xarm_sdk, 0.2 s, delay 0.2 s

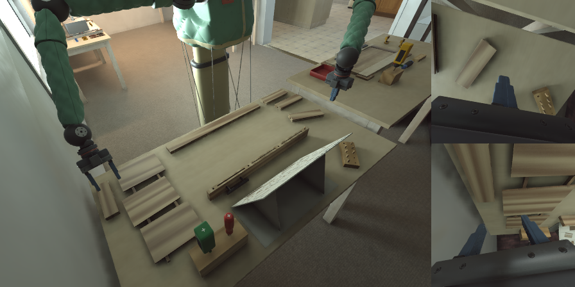R 498 -900 128, 62 5 -79, -18 98 -8, 70. L 705 191 152, 0 0 -100, 100 3 0, 0. Base. Camera 1167 -803 782, -62 37 -69, 57 82 -7
right.set_servo_cartesian([497.5, -900.0, 127.8, -173.9, 37.9, -165.8])
right.set_gripper_position(539)
left.set_servo_cartesian([704.9, 190.8, 151.7, 180.0, 0.0, 91.4])
left.set_gripper_position(0)
base.move(0.0, 0.0, 0.0)

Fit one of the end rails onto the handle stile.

right.set_servo_cartesian([480.1, -913.7, 114.9, -175.1, 39.7, -169.4])
left.set_servo_cartesian([704.8, 190.7, 151.8, 180.0, -0.1, 91.4])
left.set_gripper_position(1)
